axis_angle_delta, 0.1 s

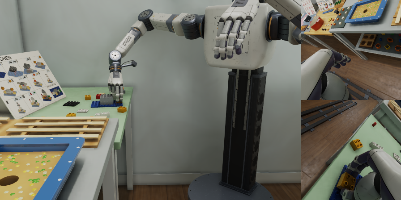R 323 -499 790, 2 0 -100, 67 74 1, 26, tips 15 25 124, 24 66 125, 6 66 125, -10 43 56, -22 41 51. L 592 199 1085, 0 0 -100, -100 0 0, 96, tips 15 12 123, 21 -106 124, 4 -106 125, -13 -107 122, -28 -104 102. Base. Camera 1261 486 1150, -74 -61 -26, -63 77 -1

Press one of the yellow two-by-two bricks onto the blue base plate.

right position: 0.0 0.0 -0.2; gripper: 1.2; thumb: 0.2 2.3 -0.6; index: -0.2 -1.1 -0.3; middle: 0.0 -1.0 -0.4; ring: 0.0 0.0 0.0; little: 0.0 0.0 0.0
left position: 0.0 0.0 0.0
base: 0.0 0.0 0.0
